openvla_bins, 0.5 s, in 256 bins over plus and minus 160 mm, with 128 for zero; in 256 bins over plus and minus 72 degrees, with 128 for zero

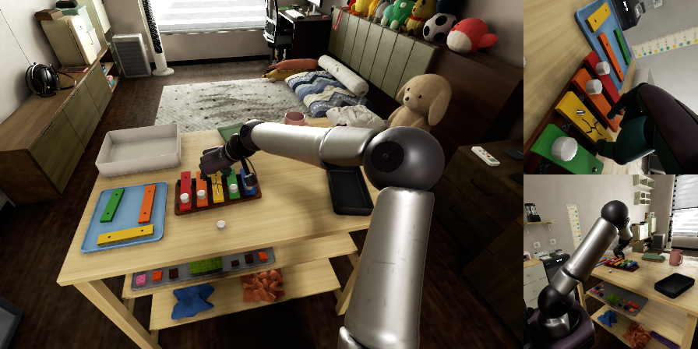R -143 8 796, -10 36 93, -98 14 -15, 20, tips 15 22 125, 16 72 126, 6 44 74, -10 41 67, -21 39 60. Camera 612, 0 -75 -67

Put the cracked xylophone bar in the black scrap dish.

127 141 140 128 128 128 53 128 128 128 128 128 128 128 128 128 128 128 128 128 128 128
